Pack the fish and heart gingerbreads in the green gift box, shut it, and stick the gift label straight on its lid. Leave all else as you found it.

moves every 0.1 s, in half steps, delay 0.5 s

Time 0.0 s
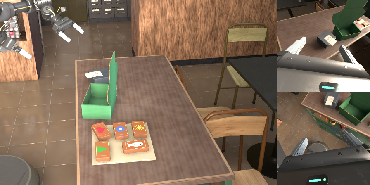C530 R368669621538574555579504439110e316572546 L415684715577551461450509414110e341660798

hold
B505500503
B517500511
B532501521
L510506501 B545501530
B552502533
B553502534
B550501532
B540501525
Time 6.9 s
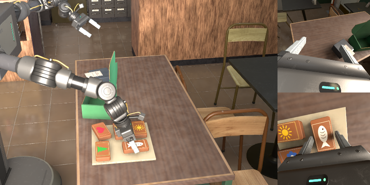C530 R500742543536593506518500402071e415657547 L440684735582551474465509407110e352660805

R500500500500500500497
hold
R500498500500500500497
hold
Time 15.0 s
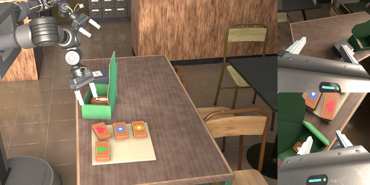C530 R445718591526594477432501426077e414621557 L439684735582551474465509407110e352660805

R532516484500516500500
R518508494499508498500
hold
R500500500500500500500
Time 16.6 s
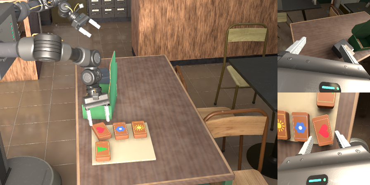C530 R460736571514594469409500458070e417637555 L440684735582551474465509407110e352660805

hold
R498498501500500500497
hold
hold
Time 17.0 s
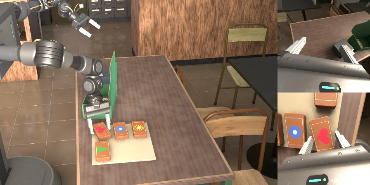C530 R460743569514594469409500457070e418641555 L439684735582551474465509407110e352660805

R500500500500500500497
hold
R499500498500500500497
hold
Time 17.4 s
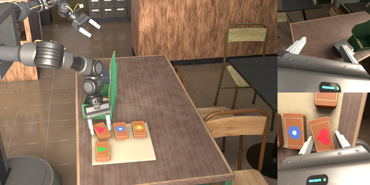C530 R460743569514594469410500457067e418641555 L440684735582551474465509407110e352660805

R500500500500500500497
hold
R500500500500500500497
hold
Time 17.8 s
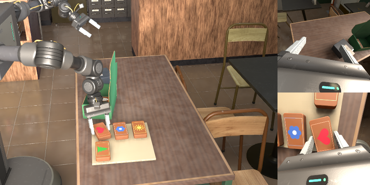C530 R460743569514594470410500457061e418641555 L440684735582551474465509407110e352660805

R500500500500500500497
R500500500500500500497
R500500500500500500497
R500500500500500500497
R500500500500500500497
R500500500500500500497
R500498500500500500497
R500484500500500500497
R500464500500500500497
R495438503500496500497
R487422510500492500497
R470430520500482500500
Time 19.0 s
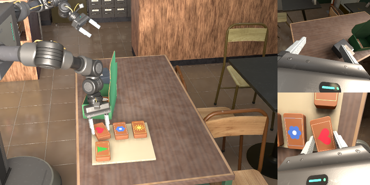C530 R460743569514594470410500457060e418641555 L440684735582551474465509407110e352660805

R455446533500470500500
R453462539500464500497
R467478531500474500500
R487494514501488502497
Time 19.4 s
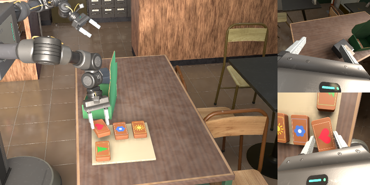C530 R459731570515594470411500455061e416633552 L440684735582551474465509407110e352660805

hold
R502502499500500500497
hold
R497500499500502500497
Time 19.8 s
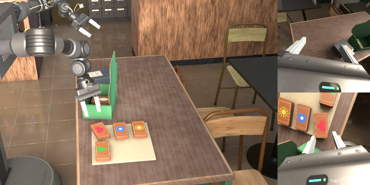C530 R450722577522594474423501436054e412625549 L439684735582551474465509407110e352660805

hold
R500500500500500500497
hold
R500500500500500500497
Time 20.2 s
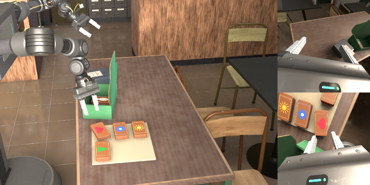C530 R451722578522594475424500435048e412625549 L440684735582551474465509407110e352660805

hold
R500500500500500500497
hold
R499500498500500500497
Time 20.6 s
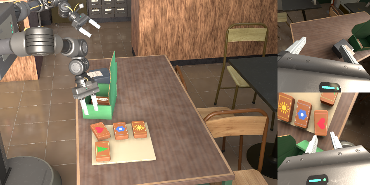C530 R450722578522594474424500436042e412625549 L440684735582551474465509407110e352660805

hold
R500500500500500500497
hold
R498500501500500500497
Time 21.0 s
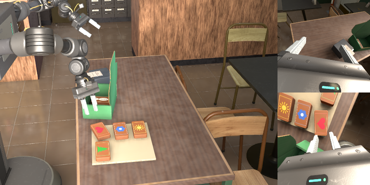C530 R450722578522594474423500436036e413625549 L440684735582551474465509407110e352660805

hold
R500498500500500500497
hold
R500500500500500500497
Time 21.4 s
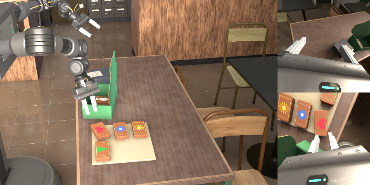C530 R450722578522594474423500436030e412625549 L440684735582551474465509407110e352660805

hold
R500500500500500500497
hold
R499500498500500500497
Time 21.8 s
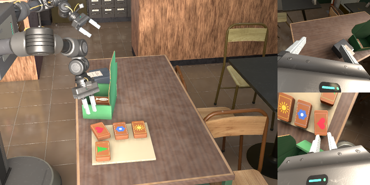C530 R450722578522594474423500436024e412625549 L440684735582551474465509407110e352660805

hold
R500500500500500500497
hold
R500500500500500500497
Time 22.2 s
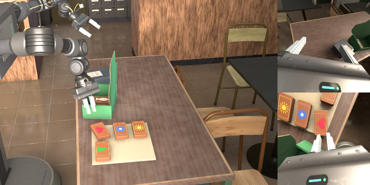C530 R450722578522594474423500436018e412625549 L440684735582551474465509407110e352660805

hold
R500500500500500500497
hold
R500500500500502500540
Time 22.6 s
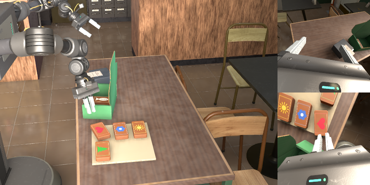C530 R450722578522594474423500436012e412625549 L440684735582551474465509407110e352660805

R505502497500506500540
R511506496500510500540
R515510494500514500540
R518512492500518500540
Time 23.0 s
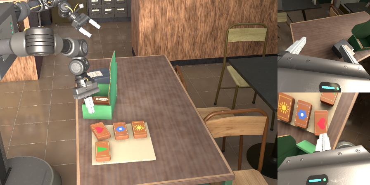C530 R450722578522594474423500436001e413625549 L440684735582551474465509407110e352660805

R521512492500520500540
R519510493500520500527
R516508495500516500500
R511506496500512500500
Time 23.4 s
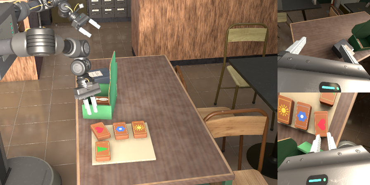C530 R452723577520594473419500441036e414627551 L439684735582551474465509407110e352660805

R505504497
hold
hold
R500500500500500500497
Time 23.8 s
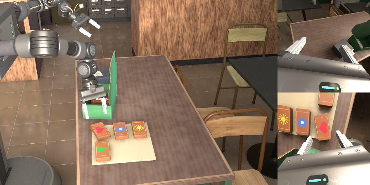C530 R456725576516594471412500452078e415629553 L440684735582551474465509407110e352660805

R502510496500500500497
R502524492
R505542485500500500497
R509554483
R509552483
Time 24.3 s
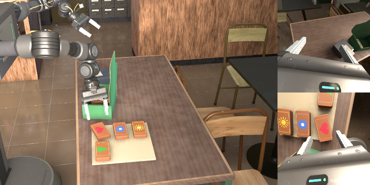C530 R457726575515594470410500456078e416630555 L440684735582551474465509407110e352660805

R506542487
R503530489
R502522492
R501512495
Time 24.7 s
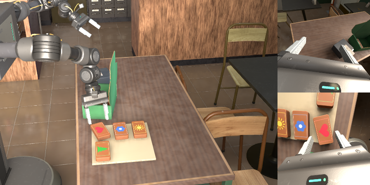C530 R459734572514594470410500456072e417636554 L439684735582551474465509407110e352660805

hold
hold
R500498500500500500497
hold
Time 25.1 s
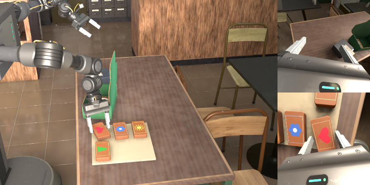C530 R460742570515594470410500456072e417642553 L440684735582551474465509407110e352660805

R500500500500500500497
hold
R500500500500500500497
hold
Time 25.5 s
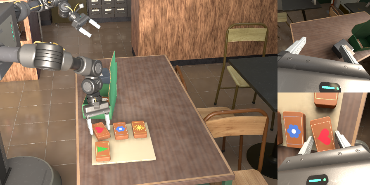C530 R460742570515594470410500456069e417642553 L440684735582551474465509407110e352660805

R500498500500500500497
hold
R500500500500500500497
hold
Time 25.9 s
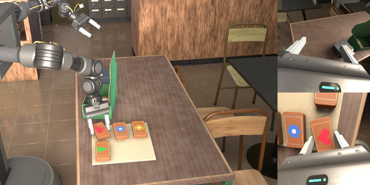C530 R460742570515594470410500456063e417642553 L440684735582551474465509407110e352660805

R498500501500500500497
R498500501500500500497e500492504
R500500500500500500497
R500500500500500500497
R500500500500500500497
R500496500500500500497
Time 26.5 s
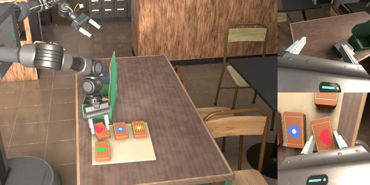C530 R460742570515594470410500456060e417642553 L440684735582551474465509407110e352660805

R500482500500500500497
R500464500500500500497
R497440502500498500497
R490422506500492500497
R478424518500482500497
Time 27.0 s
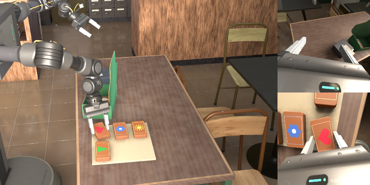C530 R460742570515594470410500456060e417641554 L440684735582551474465509407110e353660805

R466440529500470500497
R465460539500464500497
R472472544500464500497
R481482551500464500497e499476514
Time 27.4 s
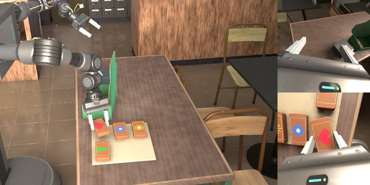C530 R459733570515594470411500455060e415633552 L440684735582551474465509407110e353660805

R488488555500464500497
R493492560501464502497
R497496562501464502497
R502500563500464500497
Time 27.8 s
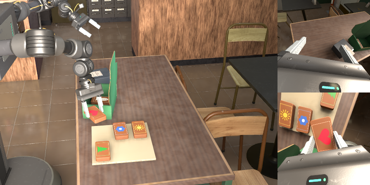C530 R453721577522594474424500436060e412625550 L439684735582551474465509407110e352660805

R507502563500464500497
R509502567500462500497
R507502568500462500497e509498534
R506504566500464500497e509498534
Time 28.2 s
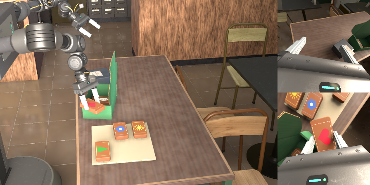C530 R450718590528594481444500417060e414622555 L440684735582551474465509407110e352660805

R504502562502466499500
R503502549502474499500
R504502530500484500500
R502500515500490500500
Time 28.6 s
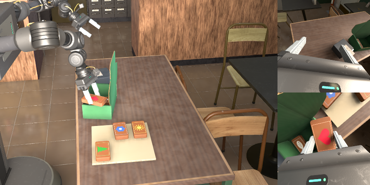C530 R452719602531594488466500406060e415623560 L440684735582551474465509407110e352660805

hold
R500498500
hold
R500502500
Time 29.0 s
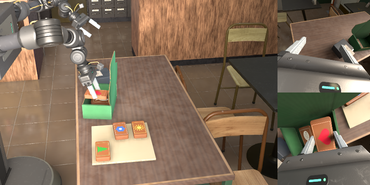C530 R453720616533594497491500400060e417623567 L440684735582551474465509407110e352660805

R500516500
R502534499
R504558500
R506580499
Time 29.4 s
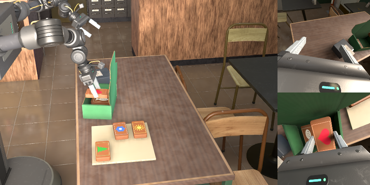C530 R453720617533594498495500400060e417623568 L440684735582551474465509407110e352660805

R503580498e512554509
R502564499
R500544500
R498528501500500500513
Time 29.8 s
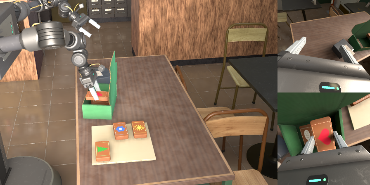C530 R454727617533594498494500400060e419629568 L439684735582551474465509407110e352660805

R500514500
hold
hold
R499498498
